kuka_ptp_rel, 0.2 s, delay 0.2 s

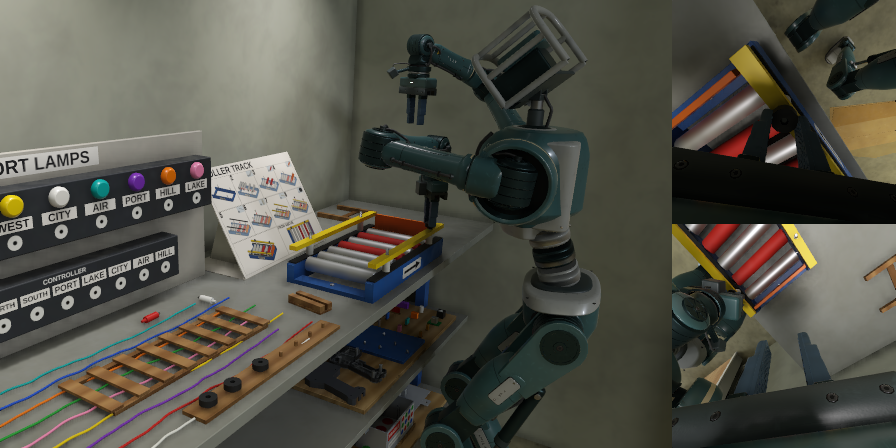R joints 141 46 -103 99 -51 109 -1, 370 -219 1207, 0 0 -100, 83 -56 0, 32. L joints 98 -5 -93 104 -83 85 -39, 280 -106 941, 0 0 -100, -54 84 0, 27. Torso joints 357. Base. Camera -39 1488 1365, 34 -90 -27, -93 -36 4

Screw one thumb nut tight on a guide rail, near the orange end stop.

L: PTP_REL {A1 -0.74, A2 -0.06, A3 0.55, A4 0.17, A5 -0.98, A6 0.65, A7 -22.22}
L: GRIP(16.3)
